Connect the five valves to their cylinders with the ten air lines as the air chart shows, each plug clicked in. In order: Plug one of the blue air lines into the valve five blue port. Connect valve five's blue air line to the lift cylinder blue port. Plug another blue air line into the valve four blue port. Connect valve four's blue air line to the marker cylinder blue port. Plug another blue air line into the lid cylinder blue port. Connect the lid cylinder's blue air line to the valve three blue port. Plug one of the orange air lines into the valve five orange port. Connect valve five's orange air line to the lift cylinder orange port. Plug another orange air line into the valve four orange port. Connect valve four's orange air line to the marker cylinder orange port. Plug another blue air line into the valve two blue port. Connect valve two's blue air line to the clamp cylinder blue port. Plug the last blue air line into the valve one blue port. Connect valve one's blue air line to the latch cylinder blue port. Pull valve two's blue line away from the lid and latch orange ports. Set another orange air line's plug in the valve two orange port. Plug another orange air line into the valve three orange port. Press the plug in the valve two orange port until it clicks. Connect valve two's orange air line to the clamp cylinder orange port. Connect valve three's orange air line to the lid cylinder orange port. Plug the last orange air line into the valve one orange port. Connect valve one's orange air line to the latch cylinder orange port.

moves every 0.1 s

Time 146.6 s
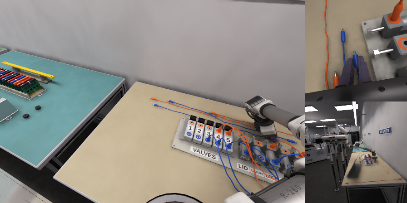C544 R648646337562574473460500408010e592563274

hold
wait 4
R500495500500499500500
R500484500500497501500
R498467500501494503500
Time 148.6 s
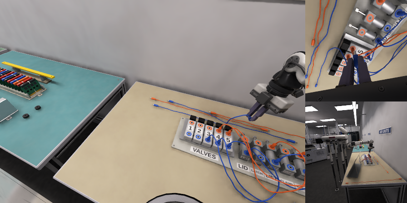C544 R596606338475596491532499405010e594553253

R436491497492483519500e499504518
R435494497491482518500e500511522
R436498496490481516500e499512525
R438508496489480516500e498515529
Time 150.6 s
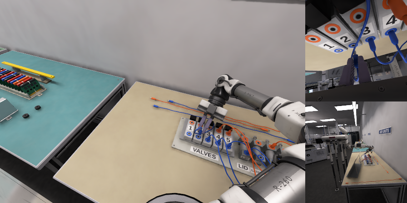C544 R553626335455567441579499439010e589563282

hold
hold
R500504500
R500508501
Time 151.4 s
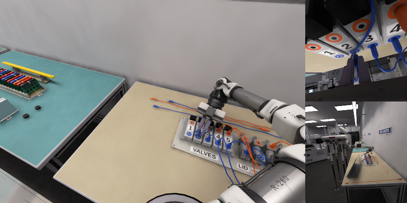C544 R553630335455567441579499439010e589566283

R500507500
R500505500500500499500
hold
hold
R501506500
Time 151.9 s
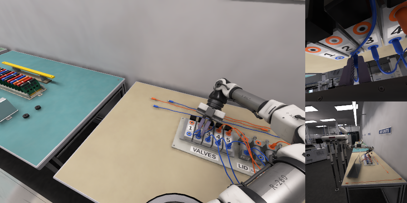C544 R553631335455567440579499439010e589566284

R501509500
R501511500
R500512500
hold
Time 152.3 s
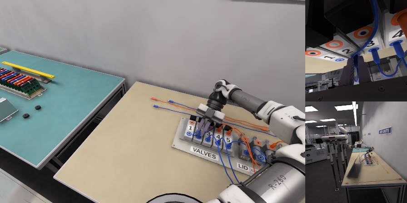C544 R553633335455566440579499439010e589567284

hold
R501503500
R500499500
R500498500
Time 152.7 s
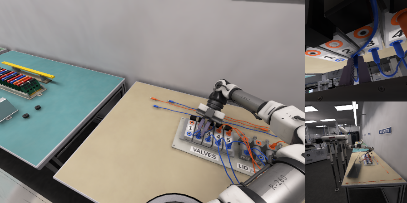C544 R553632335455567441579499439010e589567284

hold
hold
R501499500500500500511
hold
R501500500
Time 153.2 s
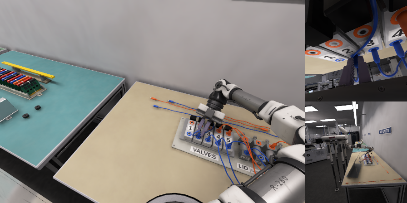C544 R553632335455567441579499439014e589566283

hold
hold
R500498501
R504489506502500498500
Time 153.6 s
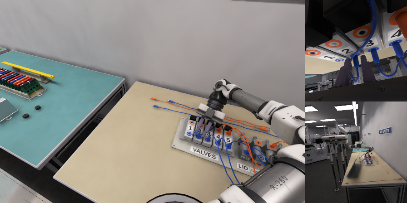C544 R554632335455567441579499439021e589567284

R509476512506500496500
R515462522511500492500
R519454532515500488500
R519455544520500484500
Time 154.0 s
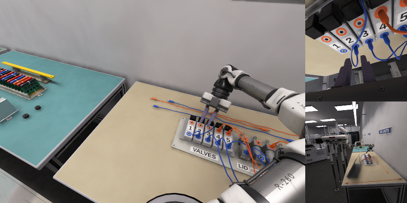C544 R559619343463579451579499439021e587556283

R515463553524500481500
R503481560529500478500
R488497563532498476500e494494508
R474512556533490477500e501510506
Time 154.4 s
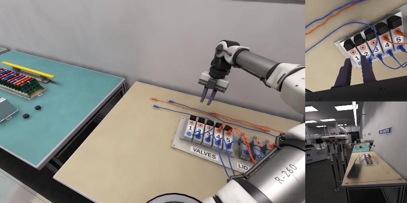C544 R562609363485597479579499439021e582546286

R465519546532481481500
R461524535530473485500
R459524527529468489500
R459526521528464493500
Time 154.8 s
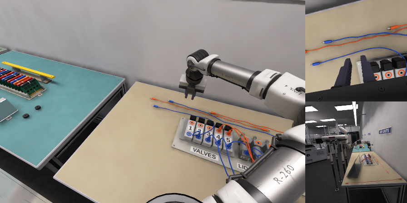C544 R547618382509596526595499468021e583550287

R459525517526462496500
R461525513525461500500
R462524510523461503500
R466522507520463506500
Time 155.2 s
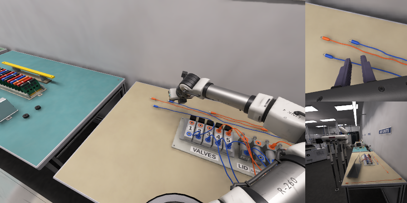C544 R531627388489582557598500520021e589562282

R470519505516465506500
R476515504511470506500
R481513503506474504500
R484511502504476504500
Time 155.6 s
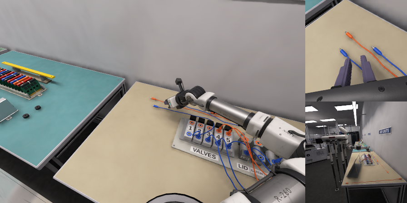C544 R521634390458571557581500559021e592576280

R486511502503475503500
R488511502503473503500
R489510502502472503500
R491508501502475503500
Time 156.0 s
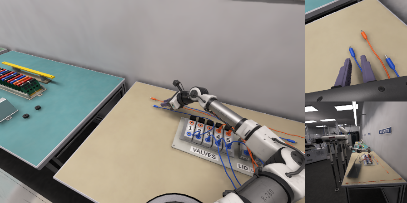C544 R516638390437566540555501584021e589593284

R494506501501480502500
R498503500501488500500
R499501500
R500501500500499500500
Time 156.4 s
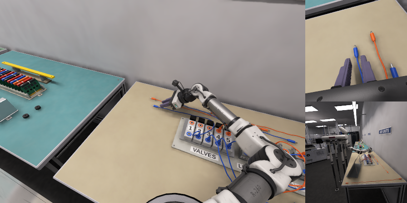C544 R514639390429565528538501593021e585598288

hold
R500500500
R494501502
R484504506
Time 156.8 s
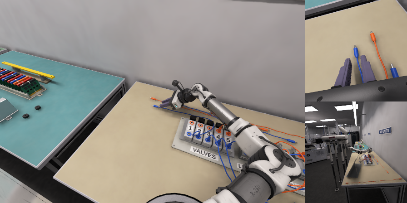C544 R514639391429565528537501593021e585599289

R478510509
R480518508
R487519506
R494513503
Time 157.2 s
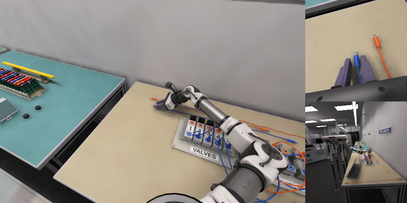C544 R506645394429565528537501593021e581601294

R498506501
hold
hold
R500502500500500500479
hold
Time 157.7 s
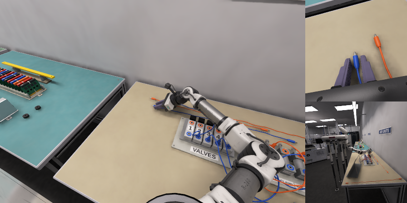C544 R506646394429565528538501593021e581602294

hold
hold
hold
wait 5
R499496499
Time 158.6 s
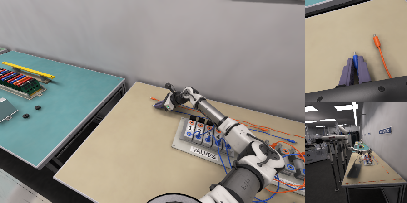C544 R506646394429564529538501593010e581602294

R500485499
R504469497499500497500
R511456494497500493500
R520451488496500489500
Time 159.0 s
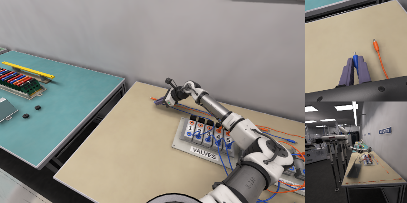C544 R507639393431567528538501593010e583594294

R529454482494500487500
R537462476494501486500
R543468473494501485500
R546474471494501485500
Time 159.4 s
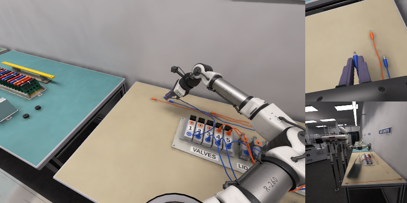C544 R522620384447582523539500592010e588574288

R547477470493502486500
R549481469493502487500
R549484468494502487500
R550486467494502487500
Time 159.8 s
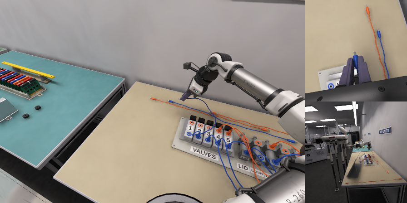C544 R541611372463592517542500591010e591562277

R550487467493502487500
R550488467493502488500
R550489467493502488500e500475472
R550491466494503487500
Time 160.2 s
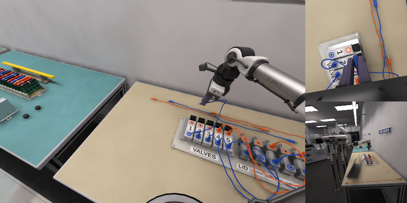C544 R561606359480598509545501589010e592552265

R549491466493503487500e501487474
R549493466493503487500e503498476
R550494466493503487500
R550495465492503486500
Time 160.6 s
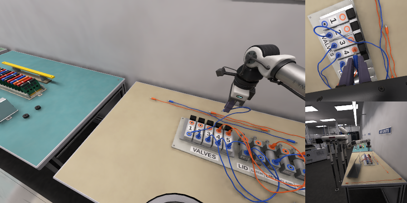C544 R580603345498600501549500587010e593548255

R549495465492503486500
R548496465492503486500e501499481
R549498464491503486500e502503481
R548500464491503485500
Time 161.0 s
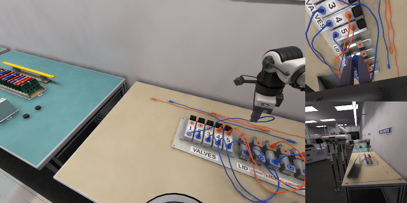C544 R600602331516598489552500585010e593546246

R548500463490503484500
R547503462489504483500
R547506462488504483500
R544513463488505483500
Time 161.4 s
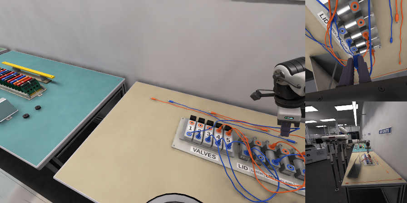C544 R619603315537589474557501582010e591542241

R540521464489505484500
R532532469492504487500
R521544477495503492500
R510547487497501496500
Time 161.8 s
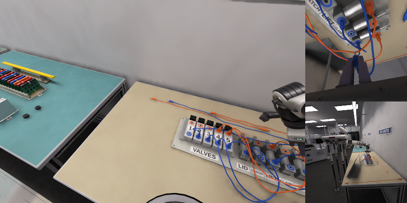C544 R633615303550578461562500579010e592544239

R503540495
R500526499
R499512500
hold
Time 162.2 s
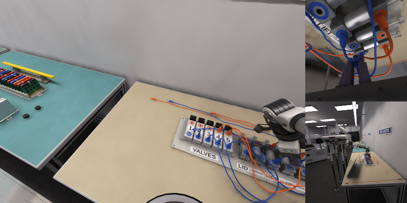C544 R633626301551576460561500579010e594550240

hold
R500504500
R500508500
R500510500
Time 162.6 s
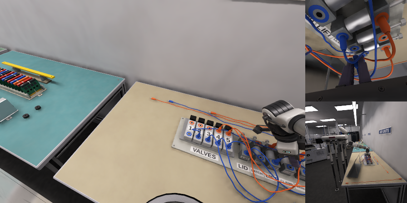C544 R633628301551577460561500579010e594551241

R500509501
R500509500
R501509500
R500509500
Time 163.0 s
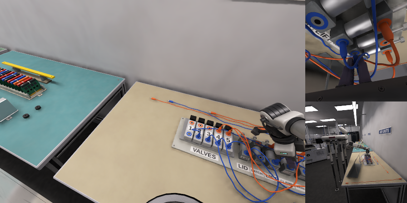C544 R634631302551576460561500579010e595553241

R500511500500501500500
R500511500e502508500
R501512500e503511498
Re502508497
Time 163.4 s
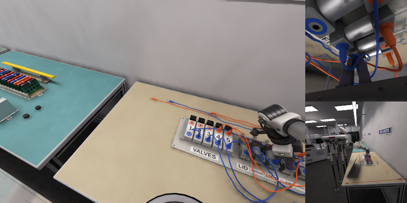C544 R634633302551576459562500578010e596555242

hold
R500508500
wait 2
R500503500
R500499500
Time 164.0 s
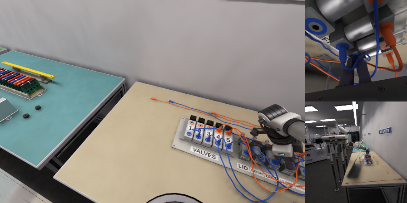C544 R634633302551576460562500578010e596555242

R500498500
hold
hold
R500499500500500499511
hold
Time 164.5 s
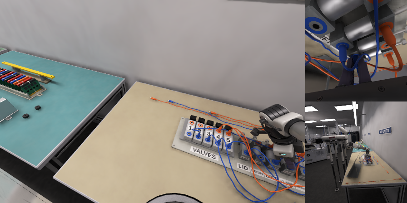C544 R633633301551576460562500578010e595554241

hold
R500500500
hold
R499500500500499501500
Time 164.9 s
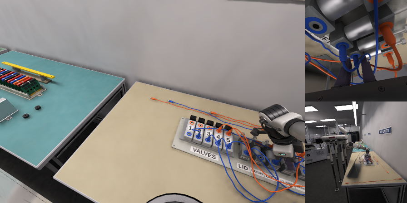C544 R633633302551576460562500579021e595554241

R497492502503499505500
R494482505508499510500
R491472508514499518500
R489465510518498524500
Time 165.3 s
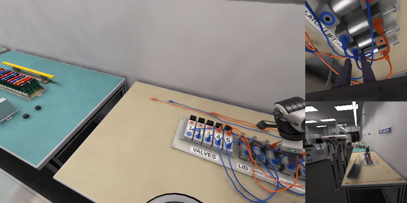C544 R631625304537589472561500580021e594552235

R489460512521498529500
R488457514523498533500
R487454517524497535500
R485450520525497536500
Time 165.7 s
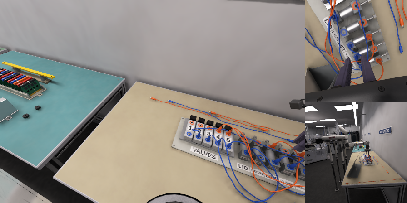C544 R625607310494600503557501582021e593555226

R483448523525497536500
R481446527524497536500
R477447532522496534500
R474449537519496531500
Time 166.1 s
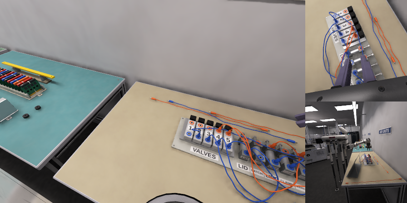C544 R617586321450580531553501585021e596563231

R470455541514496523500
R467460544508496515500
R463469548504496508500
R460477551501496503500
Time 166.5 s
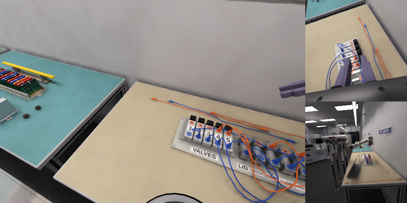C544 R604571339434566536548501587021e597564245

R458490552500497501500
R456499552500497500500
R456511551501497500500e496502532
R457519549
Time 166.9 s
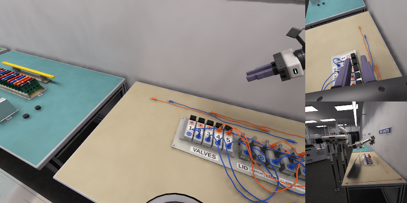C544 R587571360432566533544501590021e596563259

R459527546500498500500
R460532543
R460538540501499501500
R462542537
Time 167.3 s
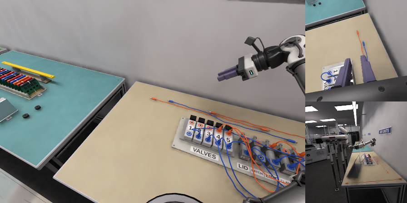C544 R570585377431565531542501591021e594568271

R464546535
R465549533
R466552530e493522521
R467553527
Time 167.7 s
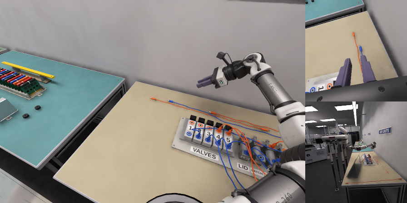C544 R556605390431565531542501591021e591578281

R468555524
R469557522
R471557519
R474555516500500501500
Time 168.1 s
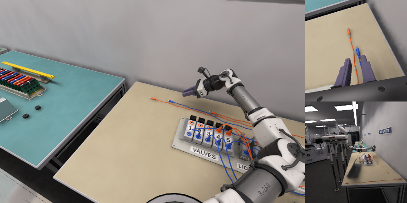C544 R545625397431565531542501591021e587588288

R479546512
R485534508
R492518504
R497507501
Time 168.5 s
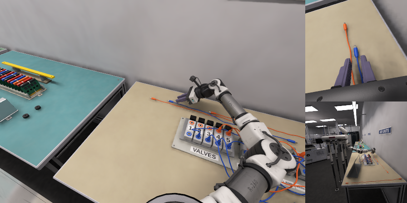C544 R538639401430565531542501591021e583596292

hold
hold
hold
R490502505
R480506510
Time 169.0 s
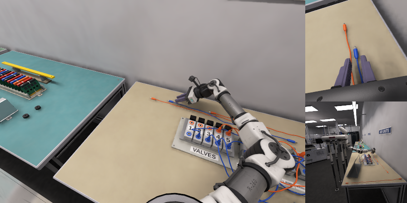C544 R537640401431565532542501591021e583597293

R476514511500501500500
R483519508
R491517504
R496510502
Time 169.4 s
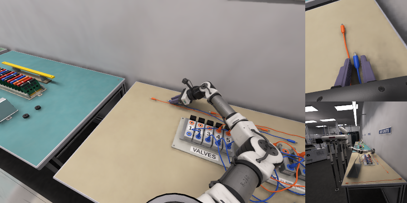C544 R530646405431565532543501590022e580600296

hold
hold
R500504501500500499500
hold
R500503500501500499478
